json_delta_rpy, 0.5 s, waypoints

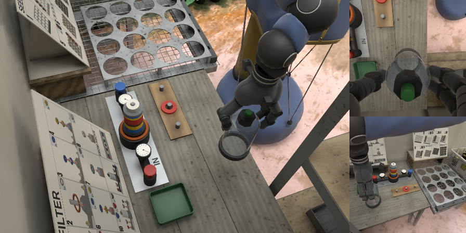R 778 -472 257, -1 0 -100, -18 98 0, 75, tips 0 -50 177, 15 48 178, -15 47 178. Base. Camera 1249 -737 981, -56 9 -82, 7 100 7

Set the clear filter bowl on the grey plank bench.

{"arm": {"position": {"x": 8.9, "y": 23.9, "z": -94.1}, "rotation": {"roll": 0.6, "pitch": 0.0, "yaw": -20.0}, "grip": 0.40, "thumb": {"thumb_x": 0.0, "thumb_y": 16.9, "thumb_z": -2.1}, "index": {"index_x": 0.0, "index_y": -12.2, "index_z": -1.4}, "middle": {"middle_x": 0.0, "middle_y": -11.1, "middle_z": -1.4}}, "base": {"forward": 0.1, "left": 0.0, "turn_left": 0.0}}
